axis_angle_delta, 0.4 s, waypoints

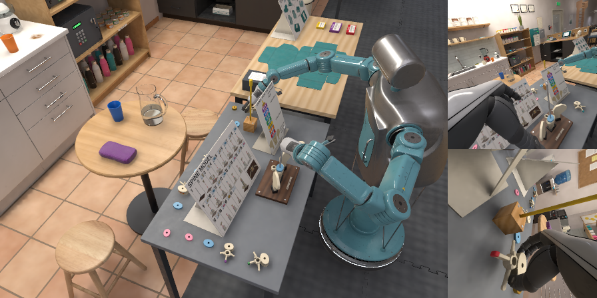R 691 -367 778, 38 -26 -89, 57 82 1, 42, tips 15 19 124, 25 77 126, 6 74 125. L 489 306 1116, -21 -43 -88, -81 58 -8, 69, tips 15 11 123, 15 -103 125, 6 -43 74. Base. Camera 607 1154 1988, 11 -69 -71, -99 -12 -4

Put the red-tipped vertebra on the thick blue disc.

right position: 1.2 -0.9 14.7; rotation: 0.21 0.28 -0.94 23.2; gripper: 2.7; thumb: 0.2 1.2 -0.2; index: -0.1 -0.8 -0.1; middle: 0.0 -0.5 -0.1
left position: 0.0 0.0 0.0; gripper: 6.9; thumb: 0.0 0.0 0.0; index: 0.0 -0.2 0.0; middle: 0.0 0.0 0.0
base: 0.0 0.0 0.0
